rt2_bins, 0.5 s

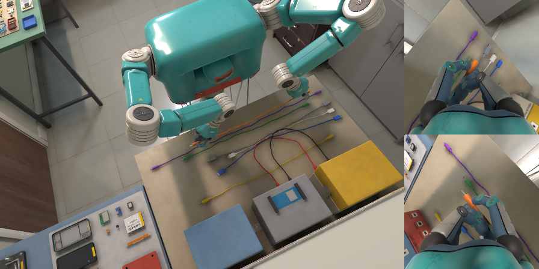R 316 -173 90, 1 -57 -82, -2 82 -57, 0, tips 0 24 79, 10 0 121, 0 -5 96, -10 0 122. L 293 312 89, 1 58 -81, 0 81 58, 0, tips 0 -24 80, 10 0 121, 0 5 97, -9 0 122. Base. Camera 774 -205 1021, -46 6 -89, 36 92 -13

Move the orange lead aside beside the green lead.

0 87 113 86 130 127 130 255 128 128 128 128 128 128 128 128 128 128 128 128 89 112 85 127 128 132 255 128 128 128 128 128 128 128 128 128 128 128 128 128 128 128
